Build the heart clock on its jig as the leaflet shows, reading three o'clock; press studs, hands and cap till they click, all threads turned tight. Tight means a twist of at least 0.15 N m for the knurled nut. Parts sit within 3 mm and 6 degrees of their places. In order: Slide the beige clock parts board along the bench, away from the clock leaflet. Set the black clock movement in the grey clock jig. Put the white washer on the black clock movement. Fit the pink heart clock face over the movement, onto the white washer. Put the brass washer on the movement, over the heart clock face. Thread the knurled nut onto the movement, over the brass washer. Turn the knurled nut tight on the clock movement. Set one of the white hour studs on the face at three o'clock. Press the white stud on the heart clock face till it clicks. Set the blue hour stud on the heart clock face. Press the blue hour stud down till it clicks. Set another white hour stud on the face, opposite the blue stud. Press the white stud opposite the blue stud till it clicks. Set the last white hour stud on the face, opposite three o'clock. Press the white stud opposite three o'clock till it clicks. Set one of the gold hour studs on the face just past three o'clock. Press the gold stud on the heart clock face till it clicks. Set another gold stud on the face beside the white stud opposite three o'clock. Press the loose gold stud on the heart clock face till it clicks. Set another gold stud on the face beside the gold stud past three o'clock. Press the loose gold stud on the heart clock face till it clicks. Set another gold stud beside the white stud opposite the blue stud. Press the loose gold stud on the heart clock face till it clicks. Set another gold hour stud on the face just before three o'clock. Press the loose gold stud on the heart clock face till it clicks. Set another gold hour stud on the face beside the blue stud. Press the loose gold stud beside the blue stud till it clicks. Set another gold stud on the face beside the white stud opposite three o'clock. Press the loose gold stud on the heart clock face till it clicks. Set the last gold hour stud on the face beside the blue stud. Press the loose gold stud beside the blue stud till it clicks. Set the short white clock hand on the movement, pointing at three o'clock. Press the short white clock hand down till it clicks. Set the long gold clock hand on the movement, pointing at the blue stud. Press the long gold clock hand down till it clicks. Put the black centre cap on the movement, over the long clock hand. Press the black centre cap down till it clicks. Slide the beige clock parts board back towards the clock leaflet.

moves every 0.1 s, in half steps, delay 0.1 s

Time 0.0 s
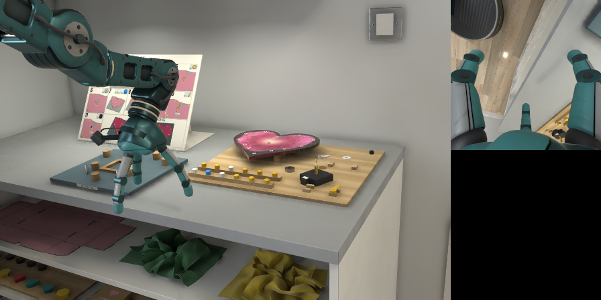C518 R453595483500600500557500582148t500416653i573542653m427542653e432512445

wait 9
R501500502502500499500
R510496513507504496500
R523492526515512493500
R542482545528522488500
R557474554533534484500
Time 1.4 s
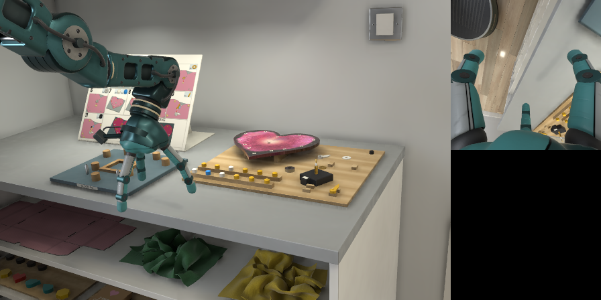C518 R455594486503600506560494580148t500416653i573542653m427542653e432513443

R564464542528550492500
R567454520518562503500
R562450501512568511500
R556450491510570515500
R548456479512570516500
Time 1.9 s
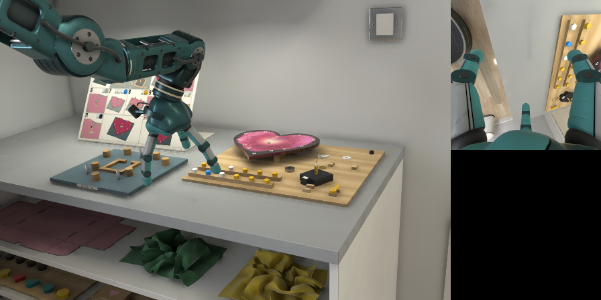C518 R472583495515597521590478538148t500416653i573542653m427542653e439514438

R542458469517570513500
R530460458522568510500
R523462450527566509500
R530466458530566510500
R541470472531566511500
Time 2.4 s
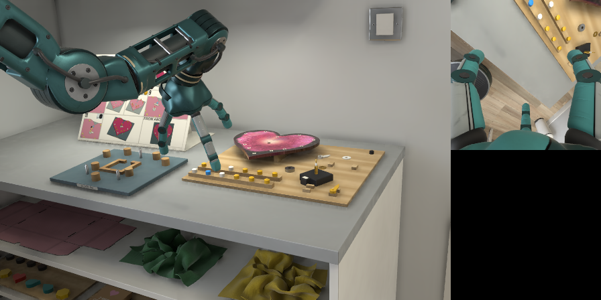C518 R482572487518595527597488478148t500416653i573542653m427542653e440527422

R550474483532564513500
R557476486535564514500
R557478486536562516500
R554480485534556517500
R544484487527544514500
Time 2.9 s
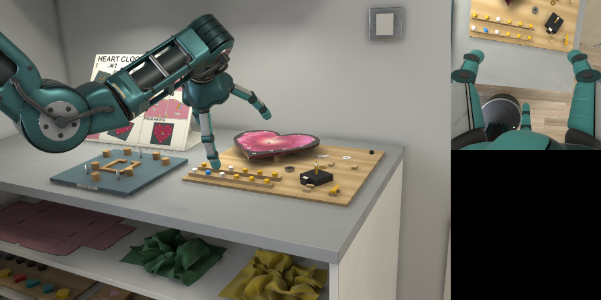C518 R497563481528586542561518423148t500416653i573542653m427542653e437535409

R531490490520532509500
R518494496513520506500
R510498496507510503500
R506500499503504501500
R503500501502502499500
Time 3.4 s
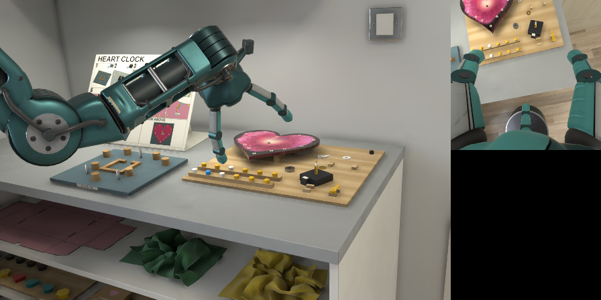C518 R505561479533581548536537414148t500416653i573542653m427542653e436537405

hold
R499500498500500500500
hold
R500500500
hold
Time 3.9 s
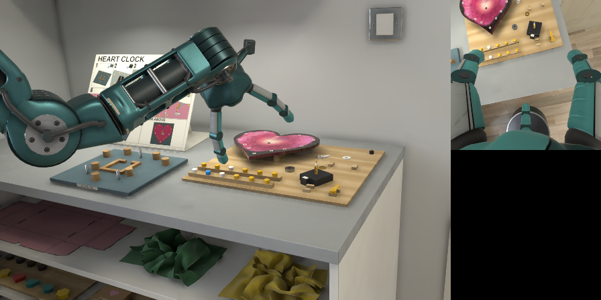C518 R505560478533581549535538414148t500416653i573542653m427542653e436537405

B506500500
B517500500
B530500500
B541500501
B550500501
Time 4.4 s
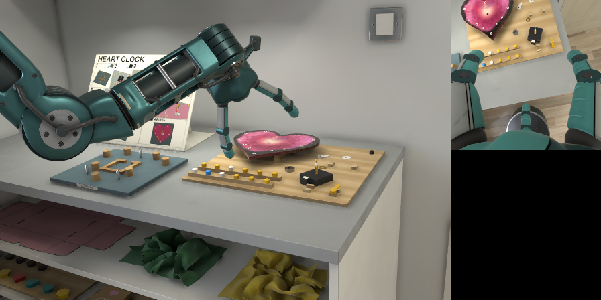C518 R510560485533580549535538414148t500416653i573542653m427542653e440537410

B557500501
B561500501
B563500501
B563500501
B561500501
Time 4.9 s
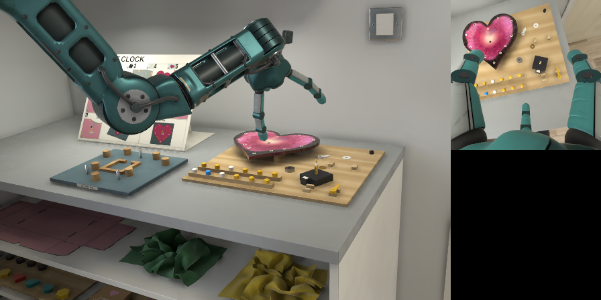C518 R528560513533581549535537414148t500416653i573542653m427542653e458537436

B556500501
B548500501
B538500501
B528500501
B516500500
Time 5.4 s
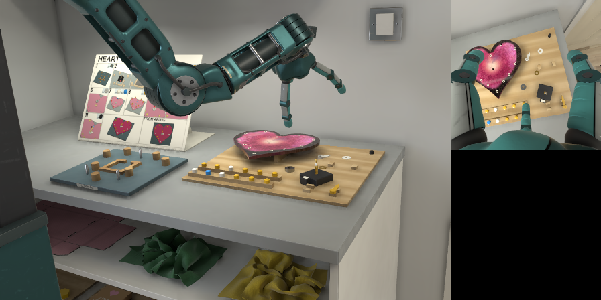C518 R544561537533581549535537414148t500416653i573542653m427542653e474537460

hold
hold
B500500500
R499502498
R502510503e500506500
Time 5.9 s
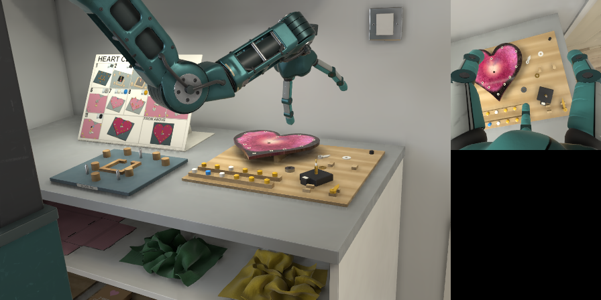C518 R544560537533581549536538414148t500416653i573542653m427542653e476537464

R502510503e500508500
hold
R499498498
hold
hold
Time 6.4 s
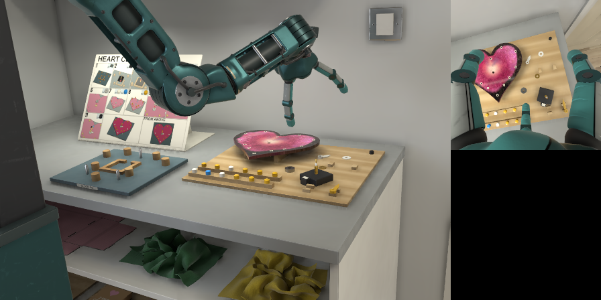C518 R545562538533581549535537414148t500416653i573542653m427542653e476538464

hold
R488506500494498501500t500505500i496498500m504498500
R475512497489496505500t500511500i491495500m509495500
R460518492484494508500t500511500i490494500m510494500
R450522488478492509500t500509500i491495500m509495500
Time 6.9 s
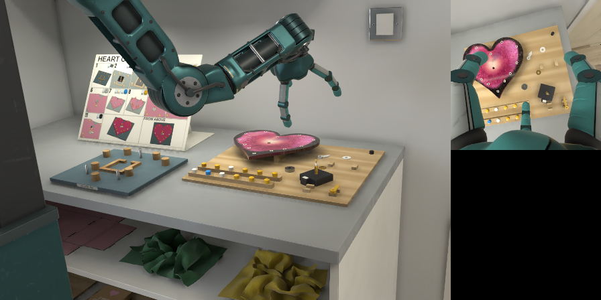C518 R541564537530584545536533413136t500424653i566538653m434538653e475538464

R446526489476492510500t500506500i491495500m509495500
R448526488476492510500t500505500i491495500m509495500
R449526487477490512500t500505500i491495500m509495500
R451528486477490512500t500507500i497498500m503498500
R451532486479490511500t500508500i496498500m503498500
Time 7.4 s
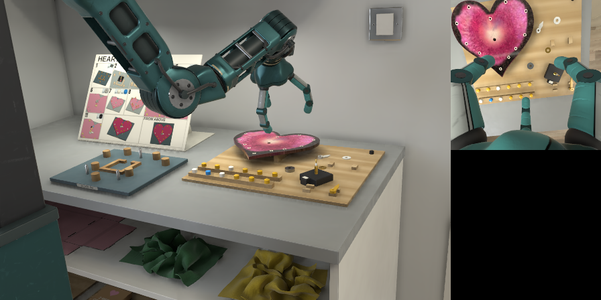C518 R526571533518595527541518411109t500434653i553531653m447531653e472539466

R453534485479492511500i500500499m500500499
R455538485480492513500t500507500i484491499m516491499
R458542486481492512500t500498500i499499500m501499500
R464546487485492510500t500501500i501500500m499500500
R468550487486494508500m495503500
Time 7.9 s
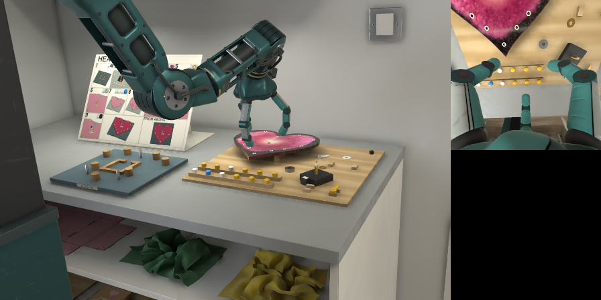C518 R515580529507599511547506412090t500442653i544526652m456526652e468540468

R475552490488494507500
R479556492490496506500
R485560495493498504500
R491560496497498502500
R496548498
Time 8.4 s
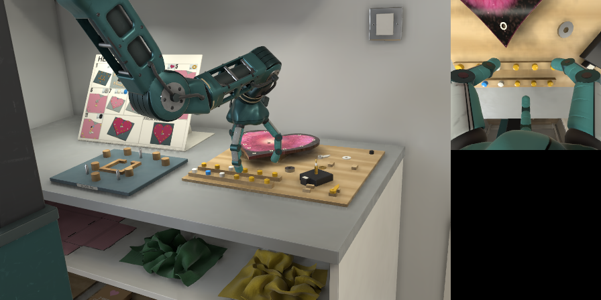C518 R507597526501600500551500414098t500442653i550529652m451528652e466541468

R499536498
R500524500
R501516502
R501508502
R500506500
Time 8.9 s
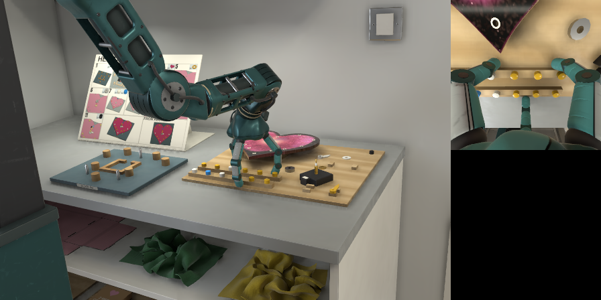C518 R507605526500600500551500414098t500442653i550529652m450529652e466541468

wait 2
R499502498t500505499i495497500m506497500
R498500497t500511499i490494500m510494500
Rt500512500i489494500m511494500
R499500498t500501500i498499500m503498500
R497500495t500505499i492495499m508495499
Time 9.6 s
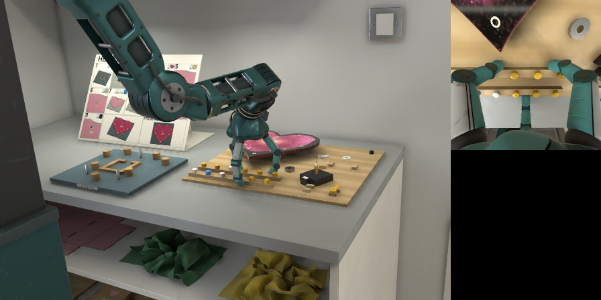C518 R507605526501600500551500414084t500450652i544525652m457525652e466541468

R496500493t500511498i485491497m516491497
R493500488t500514498i482489496m518489497
R488500481t500518497i479488495m523487495
R482500467m524486494
R473500453i482490496m524486495
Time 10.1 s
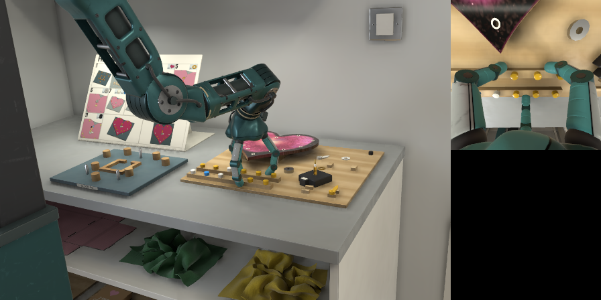C518 R507605525501600500551500414077t500455652i539523652m457525652e465542466

R465502440
R459502431
R456504426
R458506425
R458506425
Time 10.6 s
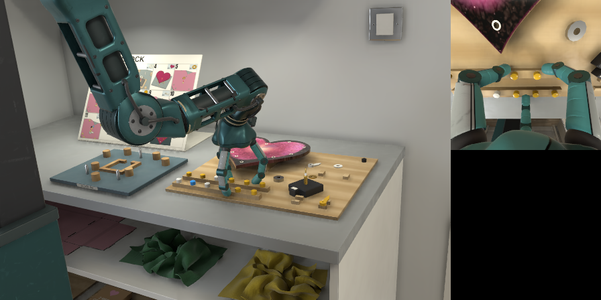C518 R498604510502600502551501414069t500462650i534520651m456525653e453548454

R457506428
R461506434
R468506445
R476506461
R484506475
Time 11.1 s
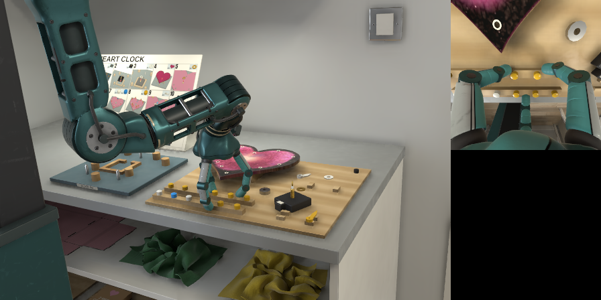C518 R489604493502600502551501414069t500463650i534520651m456525653e440551444

R490506485
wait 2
Rt500503499i493496498m513493498
Rt500501500i499500500m500500501
Rt500499502i501500501m499500500
Rt500498502i502501501m499501500
Rt500497502i502501501m499501500
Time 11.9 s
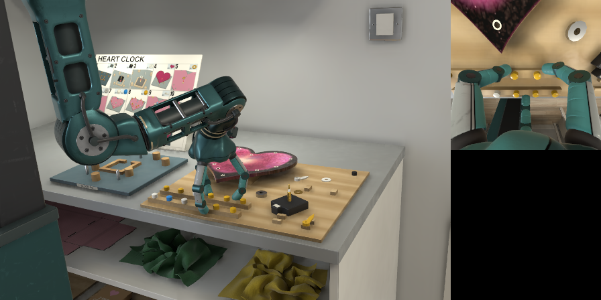C518 R488604491501600502551501414070t500463650i535520651m455526653e438551443

Rt500496501i503502501m498501500
Rt500489502i508504501m497502500
Rt500485501i509505500m498501499
Rt500485501i509505500m500500499
Rt500490500i506504500m502499500
R498498497t500497500m502499500
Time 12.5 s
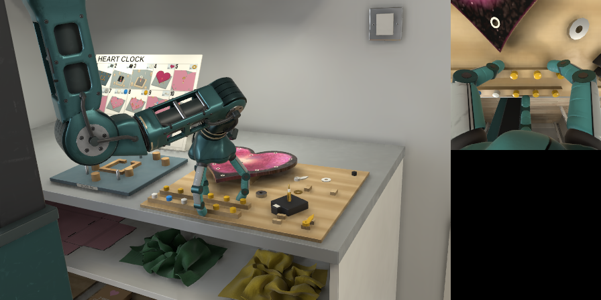C518 R487604490501600501551500414090t500448653i545526652m452528652e438551443

R499492498i499500500
R502484499t500509499i489494499m509495499
R500476500t500515499i481489498m517490498
R500476500t500519497i477487495m521488496
R501482502t500497501i506503501m495503501
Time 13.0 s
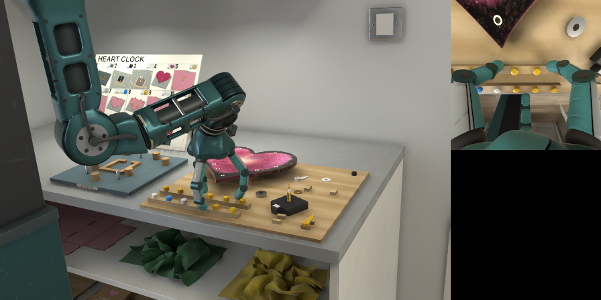C518 R487601490501600500551500414076t500452652i539522652m461523652e438551443

R501490502t500491501
R500496500m486508502
Rt500496500
R500500500
hold
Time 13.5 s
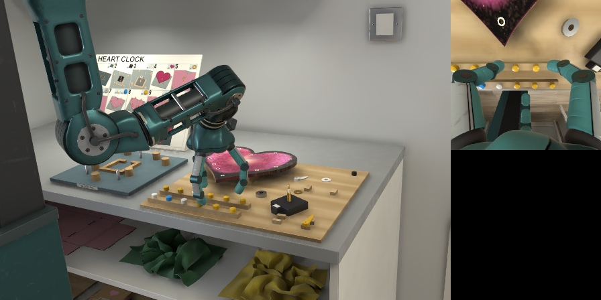C518 R487599490501600500551500414084t500449652i544525653m457525652e438551443

R503492501t500506500i495497500m505497500
R504478500t500512494i490494493m510494493
R513468499501498497500t500512492i490494492m510494492
R528468499501496494500t500511488i490494487m510494487
R539472499501494494500t500512489i490494489m510494490
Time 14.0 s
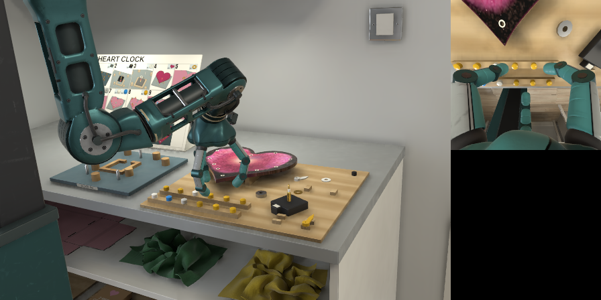C518 R488594490502600501552500414064t500460648i535520648m465520647e440551444

R547480496502494492500t500510492i490494492m510494493
R551486494502494492500i491495496m509495496
R550490493501494490500m506497499
R549492491501494487500t500502500i495497500m505497500
R549494488503494486500t500503500i496498500m504498500
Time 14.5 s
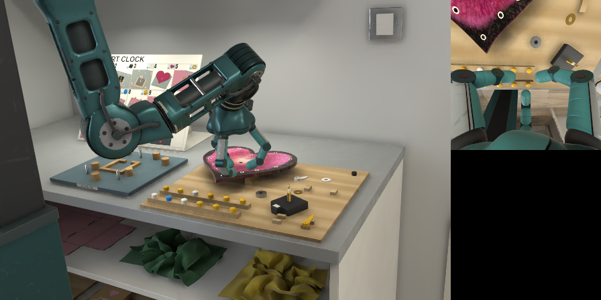C518 R501589489509600503556497417035t500473637i522513636m479512636e448550447

R548496486503494486500t500505500
R547498485501494487500t500503499i499499499m502499499
R549498484500494488500t500505498i495497497m505497497
R549500481501494490500t500503500i499500500m501500500
R545500481500494493500t500502499i496498498m504498498
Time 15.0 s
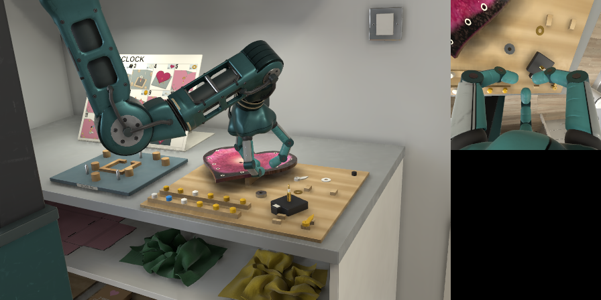C518 R515588485521598505560492421025t500478636i517510636m483510636e454549448

R541500482t500500501i502501501m498501501
R531500485499498498500t500500501i502501501m498501501
R520500490498498501500
R511500495
R505500497
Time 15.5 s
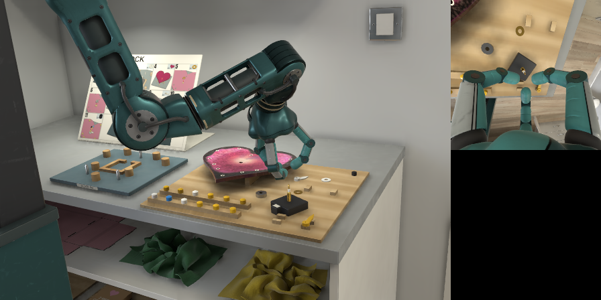C518 R525588481523597506563490423024t500480636i517510636m483510636e461547448

hold
hold
hold
R517500508
R538500516499498503500
R561502526498498508500
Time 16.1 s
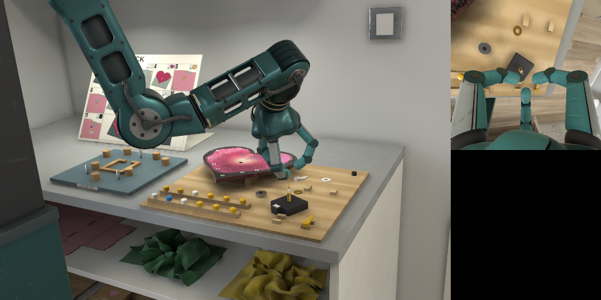C518 R527588481523597506563490423024t500480636i518510636m483510636e463546448

R574508532496500517500
R560512524494500520500
R528514511496500519500
R475512490499502503500
R433508471500502486500
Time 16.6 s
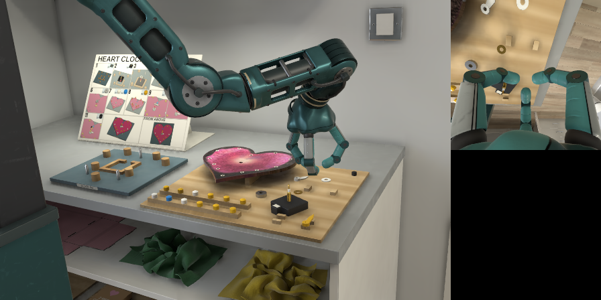C518 R541591487508600502565496424024t500480637i518510636m483510636e483535455

R421512467502500485500
R433518471502500492500
R464530484499500506500
R493540497496500519500
R506536501496500524500
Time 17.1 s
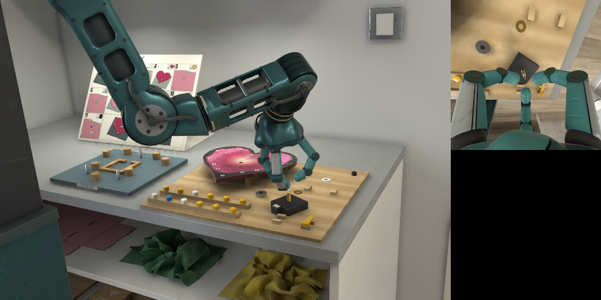C518 R525595480515599503564492423024t500480637i518510636m483510636e465545449

R506528501497500521500
R500520500499500513500
R497512499
R497508499
R500506500
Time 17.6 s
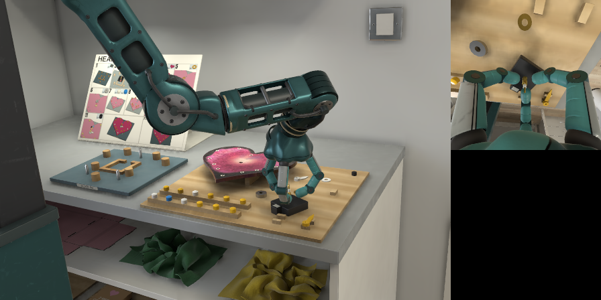C518 R526603480500600500564500423024t500480637i518510636m483510636e473542451

hold
hold
hold
hold
hold
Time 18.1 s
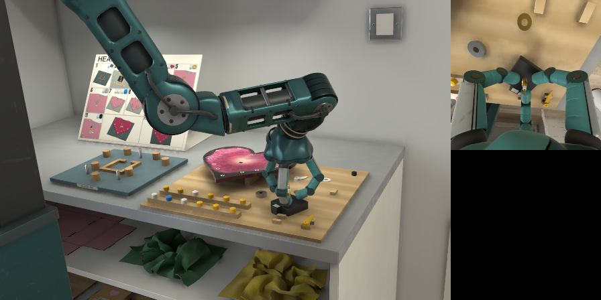C518 R526604480500600500564500423024t500480637i518510636m483510636e473542451

hold
hold
R498500501t500505500i496498500m504498500
R497500502
Rt500505500i496498500m504498500
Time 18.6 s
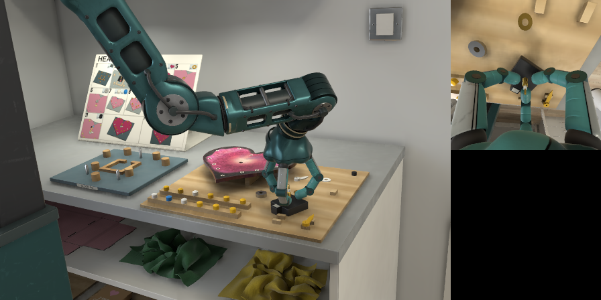C518 R525603480500600500564500423020t500482637i516509636m484509636e472542451

Rt500504500i496498500m504498500
Rt500504500i496498500m504498500
Rt500504500i496498500m504498500
Rt500504500i496498500m504498500
Rt500504500i496498500m504498500
